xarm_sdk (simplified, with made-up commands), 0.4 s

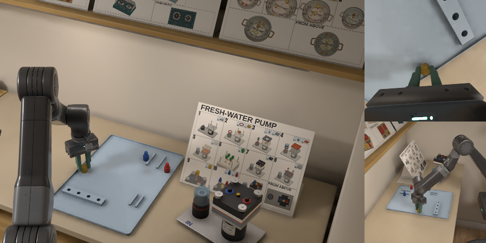R 632 110 29, 0 0 -100, -73 68 0, 23. Base. Camera -711 -540 1219, 81 17 -56, 23 -97 4
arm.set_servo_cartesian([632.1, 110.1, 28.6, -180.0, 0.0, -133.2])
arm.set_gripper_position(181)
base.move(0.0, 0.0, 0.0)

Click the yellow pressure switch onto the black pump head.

arm.set_servo_cartesian([628.6, 98.6, 50.2, -180.0, 0.0, -133.2])
arm.set_gripper_position(2)
